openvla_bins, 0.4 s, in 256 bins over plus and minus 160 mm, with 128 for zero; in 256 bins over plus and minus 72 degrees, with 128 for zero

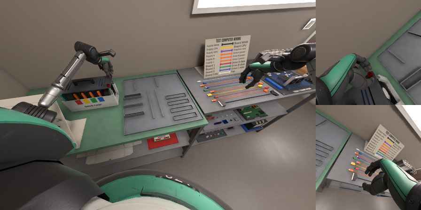R 436 -107 523, 2 65 76, 2 -76 65, 28, tips 15 25 124, 24 68 125, 7 68 125, -10 40 66, -21 39 60. L -309 -199 676, -1 63 77, 9 77 -63, 25, tips 15 -27 124, 24 -66 125, 6 -67 125, -10 -40 66, -21 -39 60. Base. Head 17 49. Camera 571, -1 -64 -77

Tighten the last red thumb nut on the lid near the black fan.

128 128 128 128 128 128 73 128 128 128 128 128 128 128 128 128 128 128 128 128 128 128 128 131 130 127 128 128 66 128 128 128 128 128 128 128 128 128 128 128 128 128 128 128 128 128 128 128 128
